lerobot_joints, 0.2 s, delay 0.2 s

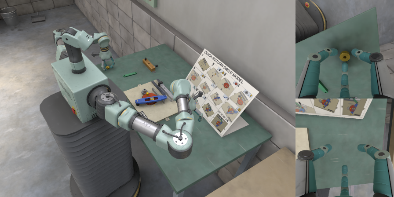R joints 83 75 -73 129 -143 117 -40, 421 -393 135, 30 -15 -94, -60 -79 -7, 75, tips 0 -46 147, 39 23 146, -39 22 146. L joints 59 80 -70 116 -130 99 95, 369 437 6, 0 0 -100, 0 100 0, 42, tips 0 29 147, 25 -15 146, -25 -14 147. Torso joints 369. Base. Camera -235 -896 1057, 43 58 -70, 80 -60 -1
{"right_j1.pos": 83.2, "right_j2.pos": 75.2, "right_j3.pos": -73.3, "right_j4.pos": 129.0, "right_j5.pos": -143.5, "right_j6.pos": 116.7, "right_j7.pos": -39.6, "right_grip.pos": 53, "right_thumb_x.pos": 0.0, "right_thumb_y.pos": -45.8, "right_thumb_z.pos": 146.9, "right_index_x.pos": 39.4, "right_index_y.pos": 22.6, "right_index_z.pos": 146.4, "right_middle_x.pos": -39.0, "right_middle_y.pos": 22.4, "right_middle_z.pos": 146.4, "left_j1.pos": 59.3, "left_j2.pos": 80.1, "left_j3.pos": -69.8, "left_j4.pos": 115.7, "left_j5.pos": -129.6, "left_j6.pos": 99.5, "left_j7.pos": 94.8, "left_grip.pos": 30, "left_thumb_x.pos": 0.0, "left_thumb_y.pos": 28.9, "left_thumb_z.pos": 146.6, "left_index_x.pos": 25.1, "left_index_y.pos": -14.7, "left_index_z.pos": 146.4, "left_middle_x.pos": -25.2, "left_middle_y.pos": -14.2, "left_middle_z.pos": 146.7, "t1.pos": 368.7, "forward.pos": 0.0, "left.pos": 0.0, "turn_left.pos": 0.0}

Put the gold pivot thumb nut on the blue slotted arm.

{"right_j1.pos": 83.2, "right_j2.pos": 75.2, "right_j3.pos": -73.3, "right_j4.pos": 129.0, "right_j5.pos": -143.5, "right_j6.pos": 116.7, "right_j7.pos": -39.6, "right_grip.pos": 53, "right_thumb_x.pos": 0.0, "right_thumb_y.pos": -45.8, "right_thumb_z.pos": 147.0, "right_index_x.pos": 39.8, "right_index_y.pos": 22.7, "right_index_z.pos": 146.5, "right_middle_x.pos": -39.2, "right_middle_y.pos": 22.6, "right_middle_z.pos": 146.4, "left_j1.pos": 58.7, "left_j2.pos": 80.0, "left_j3.pos": -70.0, "left_j4.pos": 115.7, "left_j5.pos": -129.7, "left_j6.pos": 98.7, "left_j7.pos": 95.3, "left_grip.pos": 24, "left_thumb_x.pos": 0.0, "left_thumb_y.pos": 24.4, "left_thumb_z.pos": 146.6, "left_index_x.pos": 21.6, "left_index_y.pos": -12.7, "left_index_z.pos": 146.4, "left_middle_x.pos": -20.7, "left_middle_y.pos": -12.2, "left_middle_z.pos": 146.7, "t1.pos": 368.7, "forward.pos": 0.0, "left.pos": 0.0, "turn_left.pos": 0.0}
